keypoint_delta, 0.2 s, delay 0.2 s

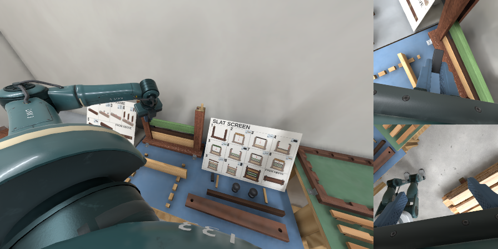R 543 103 -143, 0 100 0, 75 0 -67, 110. L -194 362 517, -28 88 39, 81 0 58, 15. Base. Head 42 38. Camera 648, 0 61 79, 100 0 0

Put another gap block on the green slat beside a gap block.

L486442552459501471492501480 B500500500 E499500
